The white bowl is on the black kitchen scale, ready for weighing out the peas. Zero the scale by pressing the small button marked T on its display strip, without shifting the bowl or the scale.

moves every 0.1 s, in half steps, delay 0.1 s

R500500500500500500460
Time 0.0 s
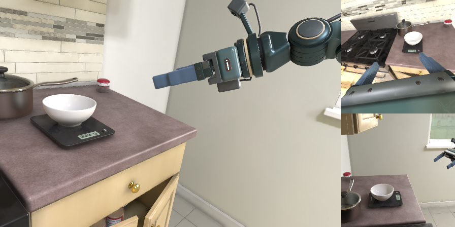C520 R504523359416544530533498594110

R496506507499502497460
R489516519497504494460
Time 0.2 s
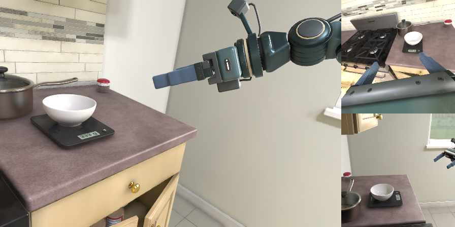C520 R504523359416544531533498594109

R476530539494506490460
R464546558490510485460
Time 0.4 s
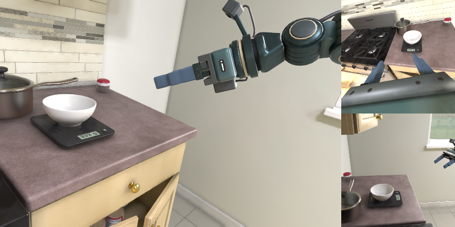C520 R503526361417547531535499594070

R457556570488512480460
R456558572489514478460
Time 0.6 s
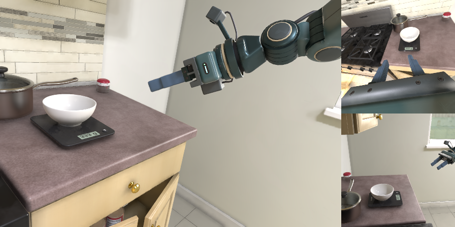C520 R498531368421553532538500593042

R456560572489514478469
R454562571487514479500
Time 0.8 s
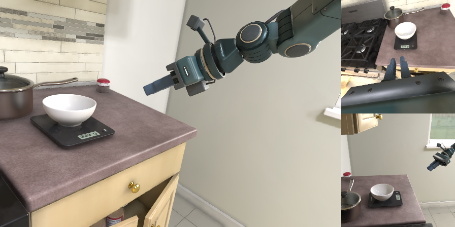C520 R494536375427560534542500591002

R457562570487514479500
R458560568488514480500
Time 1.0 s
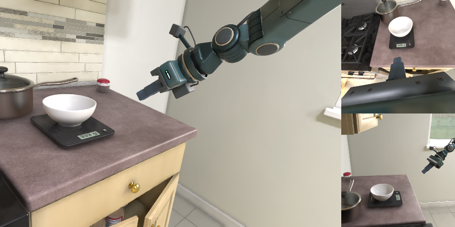C520 R489543382433567534546502589000

R456562567489514478500
R455566564489514478500
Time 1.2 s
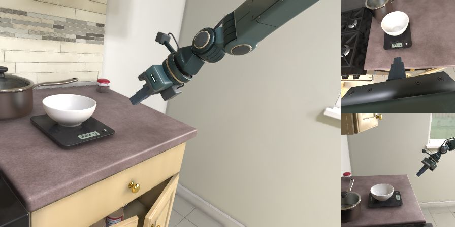C520 R485549389440573534551502586000

R456566563488514480500
R457568561489512483500
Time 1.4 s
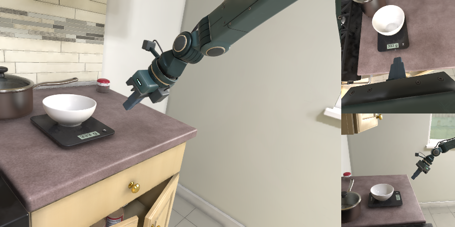C520 R480556396448578533555501584000

R458566555492510486500
R460564549496506491500
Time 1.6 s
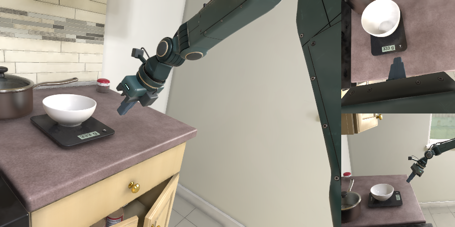C520 R476563402454583532558501581000

R466552536498504495500
R476536523
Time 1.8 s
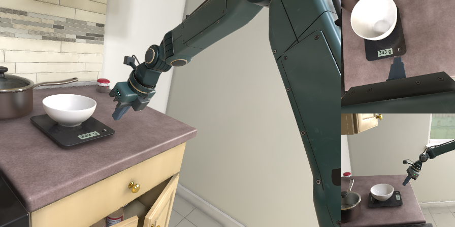C520 R472569407457585532560500580000

R489518512
hold
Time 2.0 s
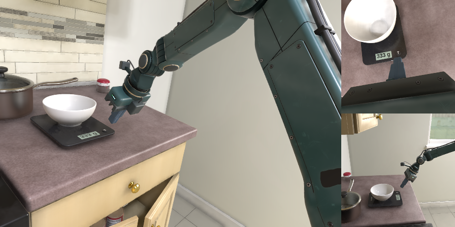C520 R470572408458585532560500580000

hold
hold
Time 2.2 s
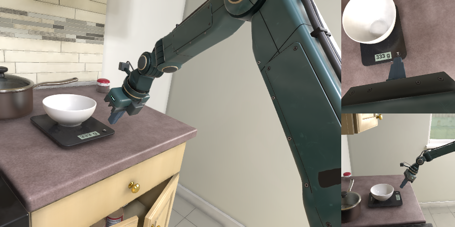C520 R469573409458585532560500580000

R492504507
R481510514
R471520520
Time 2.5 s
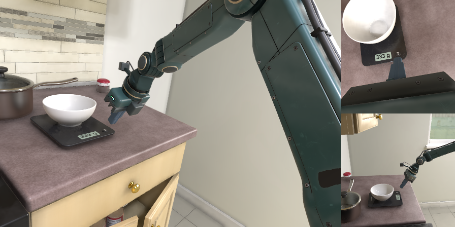C520 R469573409457585532560500580000

R467526523
R473532520
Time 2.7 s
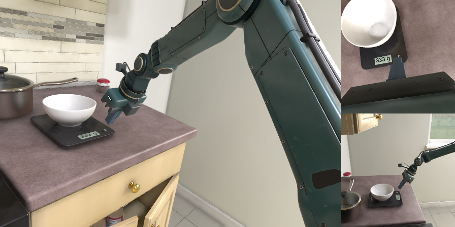C520 R466574411457585532560500580000

R486530513
R495524504
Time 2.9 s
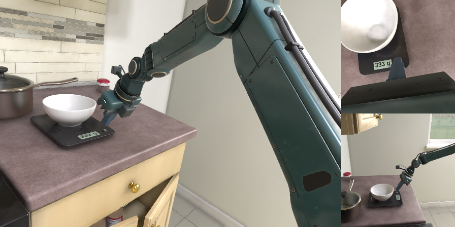C520 R463578413458585532560500580000

R500520500
R501518498
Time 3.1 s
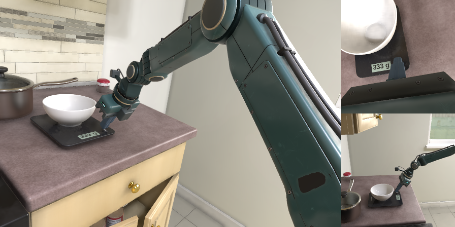C520 R462580414457585532560500580000

R500516500
R503516499
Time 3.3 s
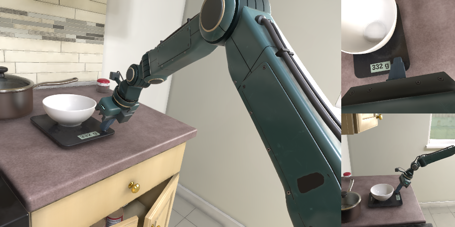C520 R462582414457584532560500580000

R503520499
hold
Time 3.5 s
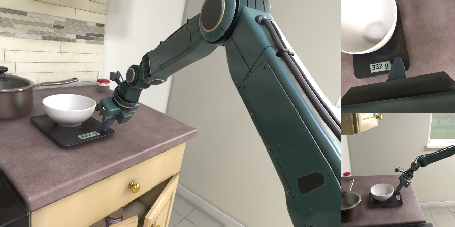C520 R462582414457584533560500580000

hold
R501508498
R500492500
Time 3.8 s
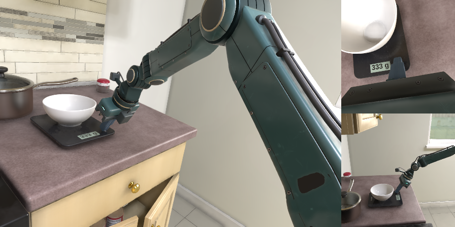C520 R462582414457584533560500580000

R500466500
R503440499498500499540
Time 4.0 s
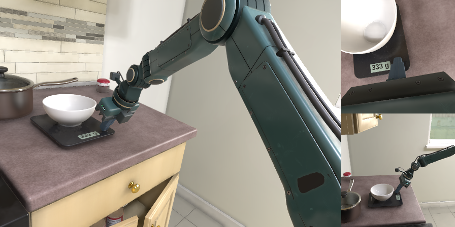C520 R462581414457584532560500580000

R510416494500500500540
R519406486500500500540
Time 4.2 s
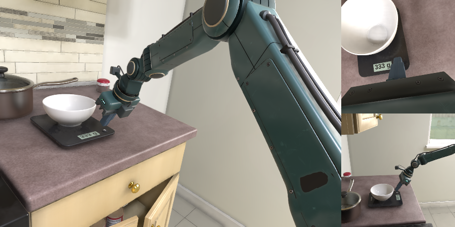C520 R463576414457585532560500580000

R531408476500500500540
R540420469500500500540
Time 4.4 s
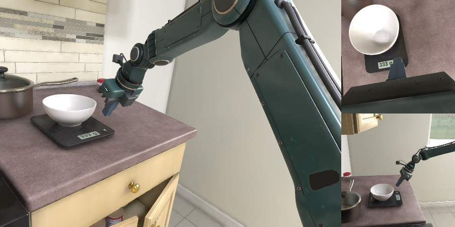C520 R464566412457585532560500580008

R538442473500500500540
R525464480500498500540
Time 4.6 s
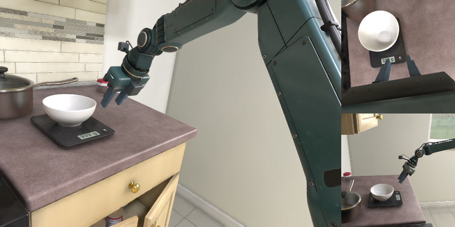C520 R468558410457585532560500580048

R515486490498500499540
R505496496
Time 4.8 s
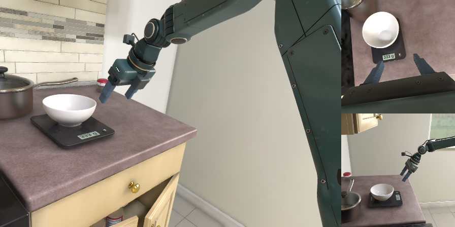C520 R471554407457584532560500580088

hold
hold
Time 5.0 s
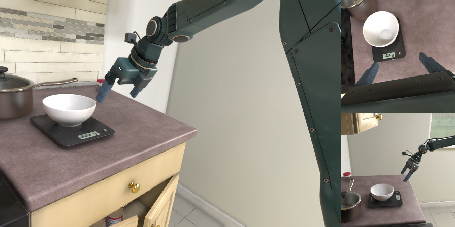C520 R472553407458585532560500580109

hold
hold
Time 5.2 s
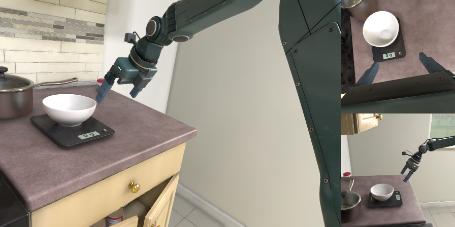C520 R472553407458585532560500580109

hold
hold
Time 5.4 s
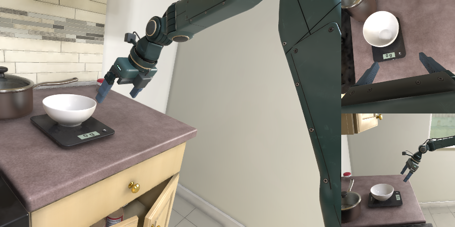C520 R472553407458585532560500580109

hold
hold
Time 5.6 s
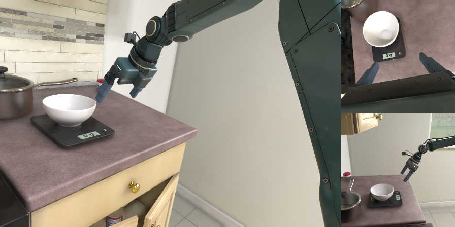C520 R472553407458585532560500580109

hold
